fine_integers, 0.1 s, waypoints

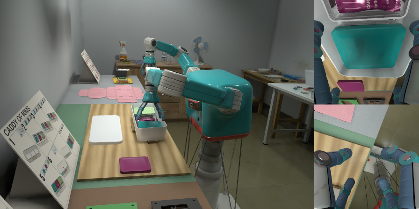R 331 -442 992, 1 0 -100, -90 43 0, 64, tips 0 -39 123, 38 0 123, 0 38 123, -39 0 123. L 396 134 888, 4 25 -97, -74 -64 -20, 126, tips 0 82 118, 82 0 118, 0 -82 118, -82 0 118. Base. Camera 569 1295 1323, -17 -94 -30, -99 16 5
33149,-44231,99245,-16799,26477,-15,6358,0,-3850,12276,3833,0,12337,0,3847,12305,-3879,0,12287,39618,13353,88753,-26389,11823,939,12610,0,8173,11754,8163,0,11806,0,-8177,11759,-8159,0,11796,0,0,0

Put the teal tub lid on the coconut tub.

33126,-44250,99237,-16951,26426,19,6325,0,-3858,12274,3881,0,12329,0,3911,12294,-3889,0,12281,39477,13423,86806,-26262,11788,972,12610,0,8096,11853,8097,0,11844,0,-8183,11752,-8144,0,11739,63,1,-1
